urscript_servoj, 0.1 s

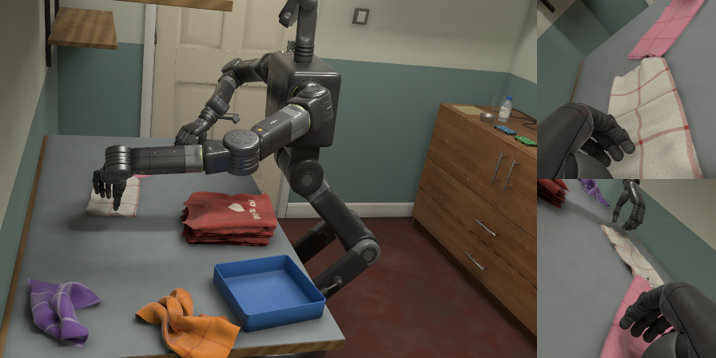R joints 43 69 -78 139 12 -31 49, 332 -115 26, 24 26 -93, 64 68 36, 49, tips 15 14 124, 21 78 125, 3 78 126, -12 79 122, -27 81 109. L joints 75 41 -74 46 125 -75 -85, 586 283 45, 3 -18 -98, -18 97 -18, 38, tips 15 -20 125, 21 -73 125, 4 -73 125, -12 -74 122, -28 -76 109. Torso joints 275. Base. Camera 586 1742 784, -26 -88 -40, -96 23 13
servoj([0.7558, 1.2074, -1.3539, 2.4196, 0.2104, -0.5462, 0.8608]) # right
rq_move(126) # right
set_thumb([0.015, 0.014, 0.124]) # right
set_index([0.021, 0.078, 0.125]) # right
set_middle([0.003, 0.078, 0.126]) # right
set_ring([-0.012, 0.079, 0.122]) # right
set_little([-0.027, 0.081, 0.109]) # right
servoj([1.3115, 0.7103, -1.2951, 0.8002, 2.1833, -1.3084, -1.4857]) # left
rq_move(154) # left
set_thumb([0.015, -0.020, 0.125]) # left
set_index([0.021, -0.073, 0.125]) # left
set_middle([0.004, -0.073, 0.125]) # left
set_ring([-0.012, -0.074, 0.122]) # left
set_little([-0.028, -0.076, 0.109]) # left
set_torso([0.275])
set_base([0.000, 0.000, 0.0000])

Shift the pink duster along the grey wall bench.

servoj([0.7635, 1.1972, -1.3536, 2.4142, 0.2182, -0.5514, 0.8576]) # right
rq_move(128) # right
set_thumb([0.015, 0.015, 0.124]) # right
set_middle([0.004, 0.078, 0.126]) # right
set_middle([0.004, -0.074, 0.125]) # left
